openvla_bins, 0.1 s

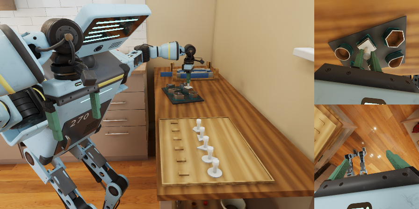R -193 47 534, 2 92 40, -50 36 -79, 110. L 214 -162 1482, 2 91 41, -32 40 -86, 20. Base. Camera 549, -2 -92 -40

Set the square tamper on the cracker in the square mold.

128 128 128 128 128 128 255 128 130 129 128 128 128 26 128 128 128
